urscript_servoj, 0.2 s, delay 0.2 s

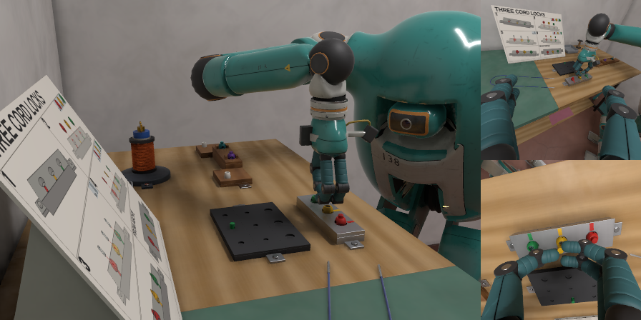R joints 106 46 -62 109 88 -100 40, 450 -42 40, 0 -1 -100, 69 72 -1, 2, tips 0 -11 129, 12 9 131, -12 7 130. L joints 42 52 38 117 -69 90 -112, 452 270 216, 36 -87 -33, -91 -41 8, 126, tips 0 75 145, 12 -74 147, -12 -74 147. Torso joints 354. Base. Camera 1120 312 338, -75 -60 -29, -62 78 -2
servoj([1.8505, 0.7944, -1.0804, 1.9070, 1.5378, -1.7433, 0.6946]) # right
rq_move(252) # right
set_thumb([0.000, -0.011, 0.129]) # right
set_index([0.012, 0.009, 0.131]) # right
set_middle([-0.012, 0.007, 0.130]) # right
servoj([0.7356, 0.9075, 0.6686, 2.0426, -1.2034, 1.5636, -1.9520]) # left
rq_move(0) # left
set_thumb([0.000, 0.075, 0.145]) # left
set_index([0.012, -0.074, 0.147]) # left
set_middle([-0.012, -0.074, 0.147]) # left
set_torso([0.354])
set_base([0.000, 0.000, 0.0000])

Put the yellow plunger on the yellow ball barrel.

servoj([1.8439, 0.7962, -1.0804, 1.9125, 1.5266, -1.7330, 0.6941]) # right
rq_move(254) # right
set_thumb([0.000, -0.010, 0.129]) # right
set_index([0.012, 0.008, 0.130]) # right
set_middle([-0.012, 0.006, 0.130]) # right
